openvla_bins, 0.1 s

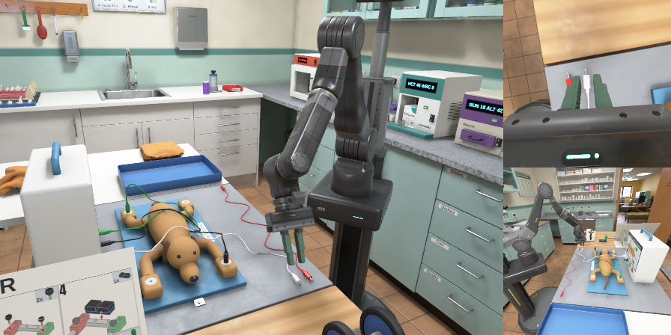R 108 224 885, 15 98 -13, -94 10 -33, 18. Base. Camera 583, 2 -93 -35

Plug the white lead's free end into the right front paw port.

129 128 128 128 128 128 42 128 128 128
